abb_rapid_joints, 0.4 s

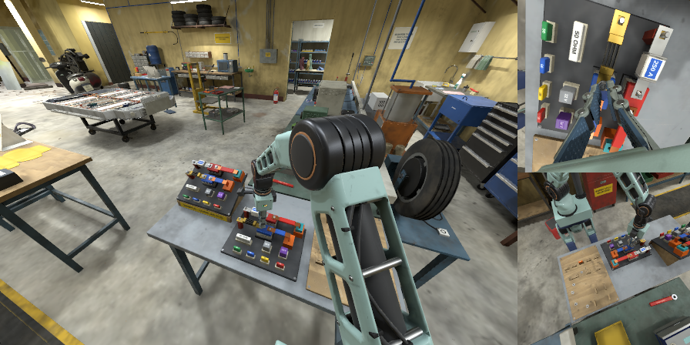R joints -38 38 1 95 -1 47 -82, 441 330 84, 0 0 -100, 86 52 0, 12. Torso joints 399. Base. Camera 1 168 691, 75 30 -59, 37 -93 0
MoveAbsJ [-38.3,37.8,0.6,95.0,-0.5,47.2,-82.0], vmax, fine, tool0;
g_MoveTo 12.1;
Set_torso [398.8];
Set_base [0.0,0.0,0.0];

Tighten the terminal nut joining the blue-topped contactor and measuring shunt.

MoveAbsJ [-45.2,37.7,-8.6,95.8,7.4,46.9,-52.4], vmax, fine, tool0;
g_MoveTo 0.0;
Set_base [0.0,0.1,0.0];
